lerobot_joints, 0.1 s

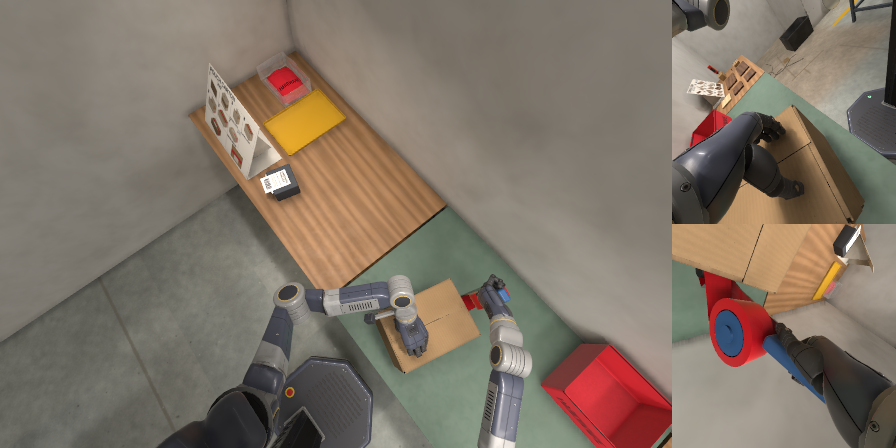R joints 5 70 -59 47 60 -36 -107, 776 19 351, 96 -1 -29, -12 90 -42, 0, tips 67 96 78, 22 51 84, 5 41 75, -11 41 70, -29 47 64. L joints 35 56 -69 76 88 -87 -71, 473 90 222, 0 -1 -100, 26 97 -1, 78, tips 15 0 124, 21 -95 125, 4 -92 125, -12 -95 122, -28 -96 107. Torso joints 702. Base. Camera 346 200 1266, 18 28 -94, 77 -63 -4
{"right_j1.pos": 5.3, "right_j2.pos": 69.7, "right_j3.pos": -59.2, "right_j4.pos": 46.8, "right_j5.pos": 59.7, "right_j6.pos": -35.5, "right_j7.pos": -106.8, "right_grip.pos": 0, "right_thumb_x.pos": 66.5, "right_thumb_y.pos": 96.1, "right_thumb_z.pos": 77.8, "right_index_x.pos": 22.0, "right_index_y.pos": 50.6, "right_index_z.pos": 83.6, "right_middle_x.pos": 5.3, "right_middle_y.pos": 41.4, "right_middle_z.pos": 74.9, "right_ring_x.pos": -11.3, "right_ring_y.pos": 41.1, "right_ring_z.pos": 70.2, "right_little_x.pos": -29.4, "right_little_y.pos": 46.7, "right_little_z.pos": 64.2, "left_j1.pos": 34.7, "left_j2.pos": 56.5, "left_j3.pos": -68.9, "left_j4.pos": 76.1, "left_j5.pos": 87.5, "left_j6.pos": -87.1, "left_j7.pos": -71.5, "left_grip.pos": 82, "left_thumb_x.pos": 14.8, "left_thumb_y.pos": 0.0, "left_thumb_z.pos": 124.2, "left_index_x.pos": 20.7, "left_index_y.pos": -94.6, "left_index_z.pos": 125.3, "left_middle_x.pos": 4.1, "left_middle_y.pos": -92.1, "left_middle_z.pos": 124.6, "left_ring_x.pos": -12.0, "left_ring_y.pos": -94.9, "left_ring_z.pos": 121.7, "left_little_x.pos": -28.0, "left_little_y.pos": -96.2, "left_little_z.pos": 106.5, "t1.pos": 701.6, "forward.pos": 0.0, "left.pos": 0.0, "turn_left.pos": 0.0}

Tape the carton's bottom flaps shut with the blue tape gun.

{"right_j1.pos": 6.4, "right_j2.pos": 69.3, "right_j3.pos": -59.8, "right_j4.pos": 50.6, "right_j5.pos": 56.8, "right_j6.pos": -37.2, "right_j7.pos": -102.8, "right_grip.pos": 0, "right_thumb_x.pos": 64.1, "right_thumb_y.pos": 95.9, "right_thumb_z.pos": 79.5, "right_index_x.pos": 22.0, "right_index_y.pos": 49.1, "right_index_z.pos": 79.9, "right_middle_x.pos": 5.2, "right_middle_y.pos": 42.0, "right_middle_z.pos": 70.4, "right_ring_x.pos": -11.6, "right_ring_y.pos": 42.2, "right_ring_z.pos": 67.1, "right_little_x.pos": -29.3, "right_little_y.pos": 46.4, "right_little_z.pos": 63.8, "left_j1.pos": 34.6, "left_j2.pos": 56.1, "left_j3.pos": -69.2, "left_j4.pos": 75.3, "left_j5.pos": 87.3, "left_j6.pos": -87.0, "left_j7.pos": -72.1, "left_grip.pos": 84, "left_thumb_x.pos": 15.3, "left_thumb_y.pos": 0.9, "left_thumb_z.pos": 124.4, "left_index_x.pos": 20.6, "left_index_y.pos": -94.4, "left_index_z.pos": 125.3, "left_middle_x.pos": 4.2, "left_middle_y.pos": -95.7, "left_middle_z.pos": 125.6, "left_ring_x.pos": -12.1, "left_ring_y.pos": -95.7, "left_ring_z.pos": 121.4, "left_little_x.pos": -27.8, "left_little_y.pos": -97.0, "left_little_z.pos": 106.6, "t1.pos": 701.1, "forward.pos": 0.1, "left.pos": 0.1, "turn_left.pos": 0.0}
